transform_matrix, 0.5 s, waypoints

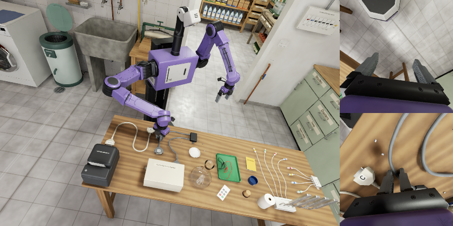R 451 -290 854, 0 0 -100, 92 39 0, 20. L 391 274 965, 0 0 -100, 0 100 0, 94. Base. Camera 980 -683 1790, -54 44 -72, 49 86 16
right matrix: -0.393 0.920 -0.002 0.451 0.920 0.393 -0.001 -0.290 0.000 -0.002 -1.000 0.854; gripper: 0.020
left matrix: -1.000 0.000 0.000 0.391 0.000 1.000 0.000 0.274 0.000 0.000 -1.000 0.965; gripper: 0.094
base: 0.000 0.000 0.000

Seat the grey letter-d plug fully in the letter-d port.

right matrix: -0.485 0.875 0.001 0.449 0.875 0.485 -0.003 -0.291 -0.003 0.000 -1.000 0.894; gripper: 0.060
